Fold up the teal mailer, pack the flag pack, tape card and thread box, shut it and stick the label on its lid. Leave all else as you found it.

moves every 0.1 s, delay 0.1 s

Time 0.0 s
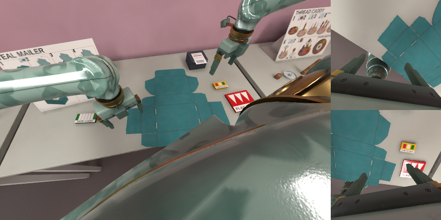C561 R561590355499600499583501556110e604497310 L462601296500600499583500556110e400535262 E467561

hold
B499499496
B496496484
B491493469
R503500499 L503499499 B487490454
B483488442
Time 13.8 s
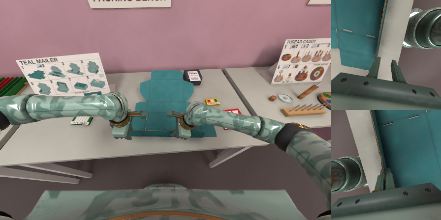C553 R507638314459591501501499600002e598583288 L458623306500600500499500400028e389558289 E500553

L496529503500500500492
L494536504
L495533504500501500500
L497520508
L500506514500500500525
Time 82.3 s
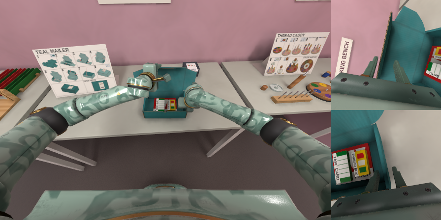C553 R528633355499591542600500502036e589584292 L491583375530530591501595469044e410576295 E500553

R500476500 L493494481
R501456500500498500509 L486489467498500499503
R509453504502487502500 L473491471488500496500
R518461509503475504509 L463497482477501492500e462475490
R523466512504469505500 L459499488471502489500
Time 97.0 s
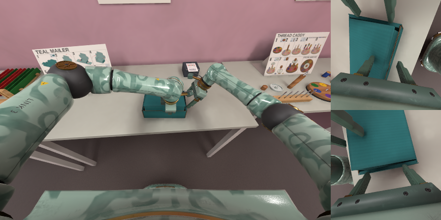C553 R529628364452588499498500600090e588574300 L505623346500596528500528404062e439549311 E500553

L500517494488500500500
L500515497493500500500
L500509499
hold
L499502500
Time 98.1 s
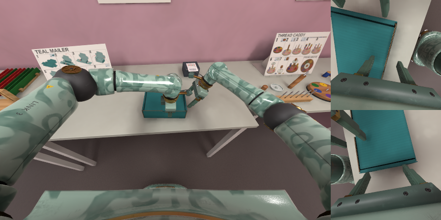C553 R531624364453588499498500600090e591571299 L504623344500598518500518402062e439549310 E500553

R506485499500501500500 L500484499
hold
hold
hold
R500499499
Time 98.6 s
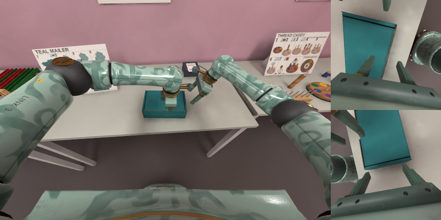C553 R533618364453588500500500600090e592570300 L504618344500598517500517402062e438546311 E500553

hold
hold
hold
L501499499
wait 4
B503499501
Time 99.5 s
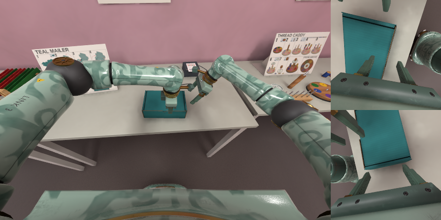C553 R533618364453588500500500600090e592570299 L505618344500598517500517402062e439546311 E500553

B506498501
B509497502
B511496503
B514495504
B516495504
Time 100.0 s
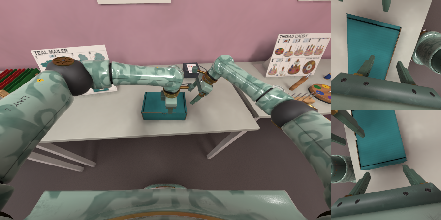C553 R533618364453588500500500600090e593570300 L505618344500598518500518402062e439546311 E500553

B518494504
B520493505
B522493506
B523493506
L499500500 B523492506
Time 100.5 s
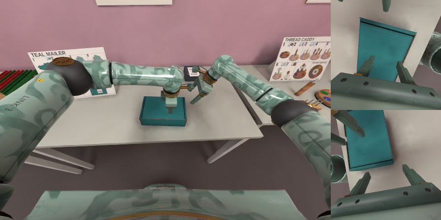C553 R533618364453588500500500600090e592570300 L505618344500598517500517402062e439546311 E500553

B523492506
B524492505
B523492505
B522493506
B521493506
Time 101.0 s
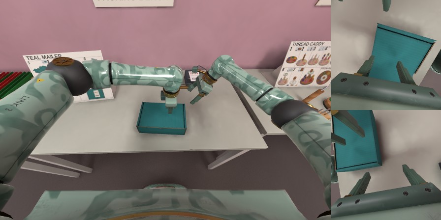C553 R533619364453588499500500600090e592570299 L504618344500598517500517402062e438546311 E500553

B520493505
B518494504
B516495504
B513496503
B510497503
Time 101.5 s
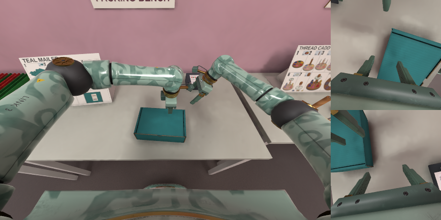C553 R533619364453588499500500600090e592570299 L505618344500598517500517402062e439546311 E500553

B508497502
B505498501
hold
hold
hold
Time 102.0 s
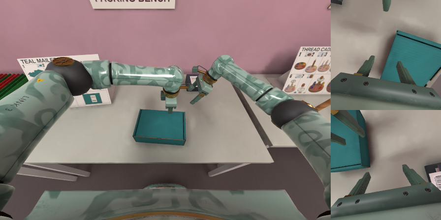C553 R533618364453588499500500600090e592570299 L505618344500598517500517402062e439546311 E500553

R506498503507499498493 L481500488499500500500
R513497508515498497485 L463500478498500500500
R514495508518497496500 L454499473497500500500
R514495507518497496493 L454499472496500500500
R515496508518497496500 L454500473
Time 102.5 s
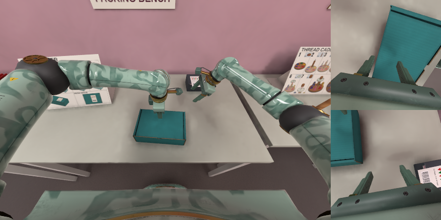C553 R539617367457588519495476597068e600571295 L487618334500599514500514401062e420544309 E500553

R516496509518498497493 L455501473497499500500
R515495509517498497500 L454500473496499501500
R514494508517497496493 L454500472496500501500
R514495508518497496500 L454500472496500501500
R515494508518498496492 L454500473496500500500
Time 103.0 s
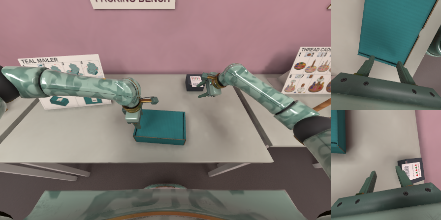C553 R547615372461580545488447584054e608574286 L463618319500600509501509400062e396543298 E500553

R515494508518498496500 L454500473497500500500
R514494507518497496493 L454500472497500501500
R514493507518497497500 L454500472496500501500
R514493508517498497493 L454500473496499501500
R514494508517498496500 L454501472496499501500
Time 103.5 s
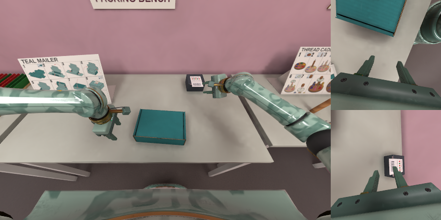C553 R555611377463563568481423561032e614577278 L439618305500600503501503400062e375542277 E500553

R514494506517498496500 L457501474
R508496503511498498500 L473500483498500500500
R503498501
hold
hold
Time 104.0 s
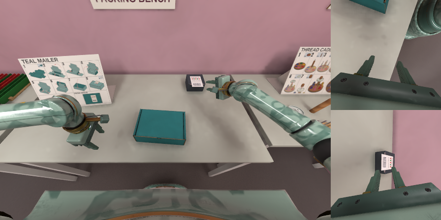C553 R559610379463553576477415547032e616578274 L427618297501600500502500400062e367542262 E500553

hold
hold
R499499499
hold
R500499499
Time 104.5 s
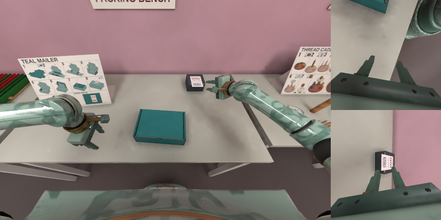C553 R558610379463553576477415548032e616578274 L427618297500600500502500400062e367542263 E500553

hold
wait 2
R497512507506500503500
R494526514512500506500
R494532515515500507500
R494531516515500507500
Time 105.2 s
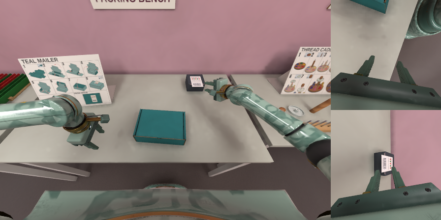C553 R557617383460542582482409538032e610586273 L427618297500600500502500400062e367542263 E500553

R493526519516500507500
R491519523516500507500
R490510528510500504500
R490502529504500501500
R494499519
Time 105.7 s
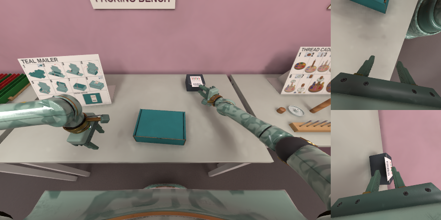C553 R552627395457518588492402516032e596588284 L427618297500600500502500400062e367542263 E500553

R498499506
hold
R500500499500500500468
R500500500
hold
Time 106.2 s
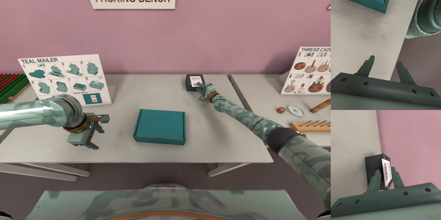C553 R551627398456517588492401515002e595587286 L427618297500600500502500400062e367542263 E500553

hold
R500499499
R500491495
R500481490500500498500
R500471485
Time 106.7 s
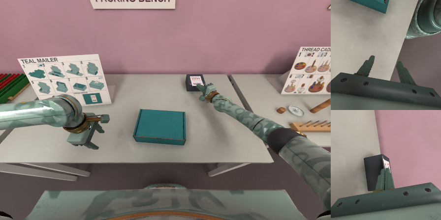C553 R551624397457517588493401516000e598588283 L427618297500600500502500400062e367542262 E500553

R500465484
R499462485
R499463488
R500476493
hold
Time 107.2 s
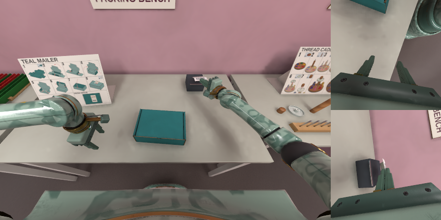C553 R551606390457517589492402516000e604590275 L427618297500600500502500400062e367542263 E500553

hold
hold
hold
hold
R500500500
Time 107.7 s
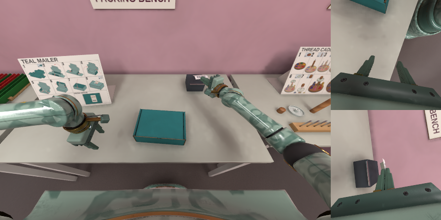C553 R551605390457517588492401515000e604590275 L427618297500600500502500400062e367542263 E500553

hold
R500500500
hold
hold
hold
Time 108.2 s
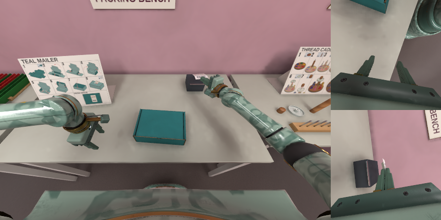C553 R551606390457517588492401515000e604590275 L427618297500600500502500400062e367542263 E500553

B494504497
B484510493
B473516488
B466520485
B462523483
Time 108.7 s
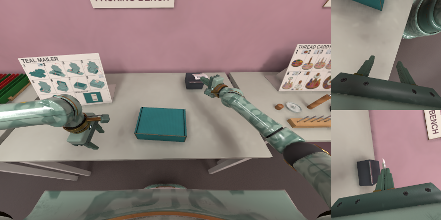C553 R551606390457517588493401515000e604590272 L427618297500600500502500400062e366542261 E500553

B462524483
B466521485
B473517488
B483510492
hold
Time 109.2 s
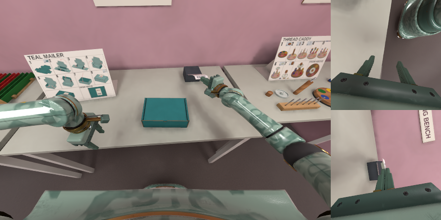C553 R551605390457517589492401515000e605590275 L428618298501600500502500400062e367543263 E500553

hold
hold
hold
L499499498
hold
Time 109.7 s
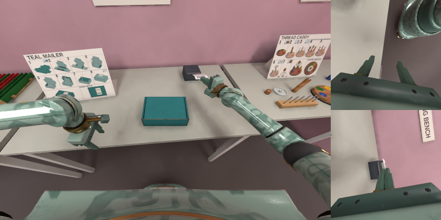C553 R551606390457517588492401515000e605590275 L427618297500600500502500400062e367542263 E500553

hold
hold
hold
R484500487 L515498516500500496493
R469501474 L531496534500500492486
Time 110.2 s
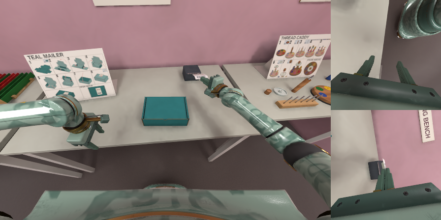C553 R551605389457517589492401515000e603592274 L428618298501600500502500400062e368542265 E500553

R464502470 L537495542500500490500
R465501470 L537494541500500490493
R464501469 L537494540501500490500
R464501469 L537494541501500489493
R464501470 L536495541501500489500
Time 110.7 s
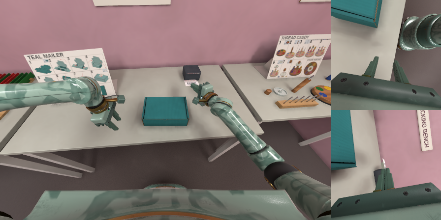C553 R531607372457518589492402516000e588608260 L447616320518598500502500400034e380544283 E500553

R464501470 L536494541501500489493
R464501470e466516475 L537494540501500490500
R464501470e464514474 L537494540501500490493
R464501470 L536494541501500490500
R464501469 L536494541501499489493
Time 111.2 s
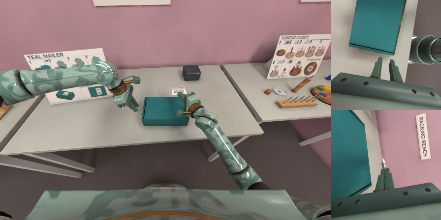C553 R512607356457517589492402516000e570616246 L466613342536593500501500400020e395548297 E500553

R464501469 L537494541501499489500
R467503472 L536495538501500490500
R479512483 L532501524e533506514
R493520493 L529508508e525503509
R499524496 L528510501
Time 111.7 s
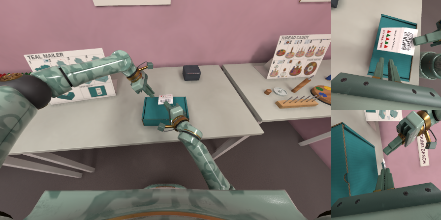C553 R498611343457517589492402516000e558618234 L485612360550587500501500400013e413553305 E500553

R501524495 L528511500
R501524493 L526511500
R500522493 L524510500
R500513495 L515506499
R500505498 L506502499
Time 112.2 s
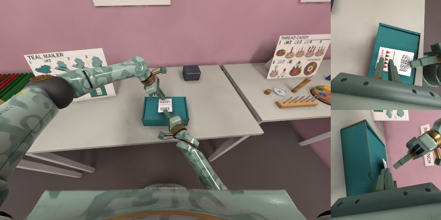C553 R497624340457517589493402516000e558617229 L498618360550587501501500400013e423557308 E500553

hold
hold
hold
hold
L500509500
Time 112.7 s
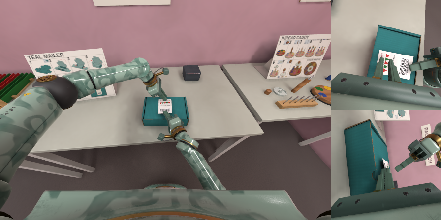C553 R498624340457517589493402516000e558617229 L499618360550587501502500400013e423557308 E500553

L500519500
L500521499
L499516500
R500497499 L499509500
R500496499500500500514
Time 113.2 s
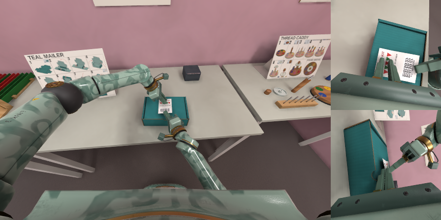C553 R498624341457517589493401516000e558618230 L499625361550586501502501400013e425561307 E500553

R500497499
hold
hold
R501499499 L500506500499500500500
R507495487
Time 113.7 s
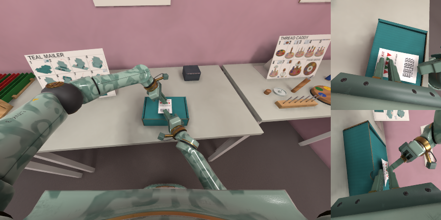C553 R498623340457517589492401515014e559617230 L499626361550586501502501400013e425561307 E500553

R511492473500500500506 L500504499499500501515
R508488461 L500496495
R503486457 L500488490e488488501
R500490471 L500489480
R499495489 L500500471500500500500
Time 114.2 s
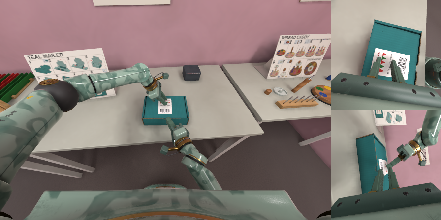C553 R501617322457518589492402516020e563614212 L499622356550587501502500400028e421558307 E500553

L500510480
R500500501 L500514493
L500509499
hold
hold
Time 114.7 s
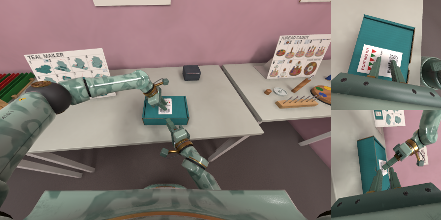C553 R501617322457517589492401515020e562614212 L499626351550586501502501400028e418560306 E500553

hold
hold
R511492499500500500510e509499498 L497486497500500500503
R522483497500500500520e520498499 L492469495500500500512
R525479496e526497500 L480464490
R525479496500500500510e526497501 L467472483499500500510
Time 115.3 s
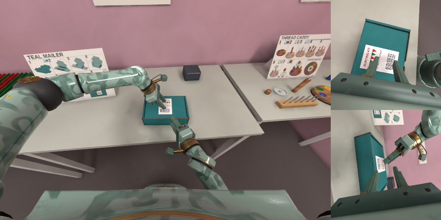C553 R509611321457517589492402516040e569614212 L495616348550587502502501400040e410554304 E500553

R525479497e526496502 L460477480
R525479498500500500510e526495502 L459478480499501500510
R526479497e525494502 L460478480
R524481497e524494501 L463480481
R515489498e515496501 L476487488
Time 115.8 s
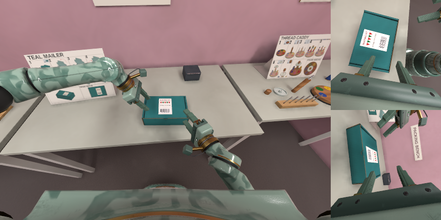C553 R522600320457518588492402516060e584611213 L474604337550587501502500400060e390546293 E500553

R505496500e504499500
hold
hold
hold
hold
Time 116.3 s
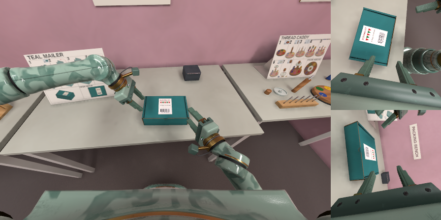C553 R524599320457517589492402516060e585610213 L472603336550587501502500400060e388546292 E500553

hold
hold
hold
hold
hold
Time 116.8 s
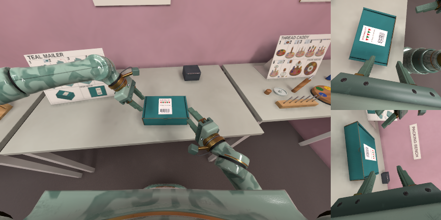C553 R524599320457517589492402516060e585610213 L472603336550587501501500400060e388546292 E500553

hold
hold
